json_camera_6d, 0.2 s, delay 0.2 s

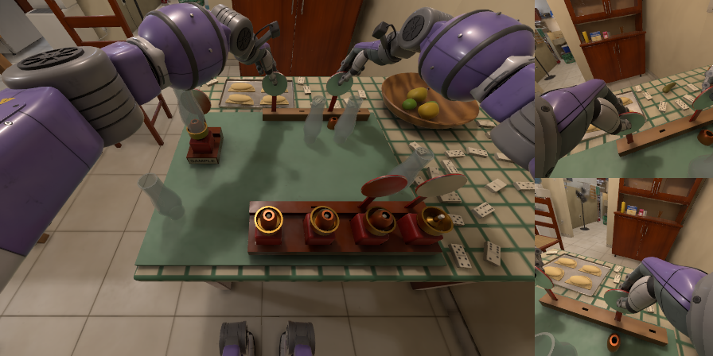R 224 -300 590, -42 44 80, 4 -87 50, 0, tips 15 39 124, 23 53 125, 6 52 126, -10 40 64. L 21 -300 590, 42 44 79, 2 87 -50, 0, tips 15 -38 125, 24 -51 126, 6 -52 126, -10 -40 66. Base. Head 0 56. Camera 481, 0 -57 -82
{"right": {"position": [0.224, -0.300, 0.590], "rotation": [-0.907, -0.238, -0.346, 0.038, -0.867, 0.497], "gripper": 0.000, "thumb": [0.015, 0.039, 0.124], "index": [0.023, 0.053, 0.125], "middle": [0.006, 0.052, 0.126], "ring": [-0.010, 0.040, 0.064]}, "left": {"position": [0.021, -0.300, 0.590], "rotation": [0.906, -0.223, -0.360, 0.017, 0.868, -0.496], "gripper": 0.000, "thumb": [0.015, -0.038, 0.125], "index": [0.024, -0.051, 0.126], "middle": [0.006, -0.052, 0.126], "ring": [-0.010, -0.040, 0.066]}, "base": [0.000, 0.000, 0.000], "head": [-0.001, 0.970]}

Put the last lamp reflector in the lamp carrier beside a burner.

{"right": {"position": [0.224, -0.306, 0.580], "rotation": [-0.907, -0.238, -0.346, 0.038, -0.867, 0.497], "gripper": 0.001, "thumb": [0.016, 0.049, 0.121], "index": [0.022, 0.049, 0.123], "middle": [0.005, 0.045, 0.123], "ring": [-0.010, 0.040, 0.060]}, "left": {"position": [0.021, -0.307, 0.579], "rotation": [0.906, -0.223, -0.359, 0.017, 0.868, -0.496], "gripper": 0.000, "thumb": [0.016, -0.050, 0.120], "index": [0.022, -0.045, 0.123], "middle": [0.005, -0.046, 0.122], "ring": [-0.010, -0.041, 0.060]}, "base": [0.000, 0.000, 0.000], "head": [-0.002, 0.968]}
